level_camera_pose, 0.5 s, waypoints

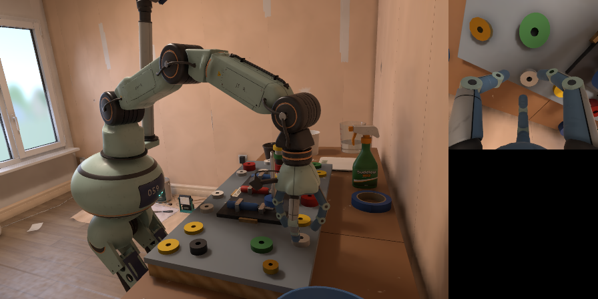R 135 337 578, 0 100 1, 39 -1 92, 54, tips 0 -35 146, 30 17 147, -31 17 146. Base. Camera 1196, -2 25 97, 100 8 0
R534584394500600501539499592054t500500500i500500500m500500500 B500500500

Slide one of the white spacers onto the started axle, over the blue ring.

R534593395500600501539499592045t500504500i496498500m504498500
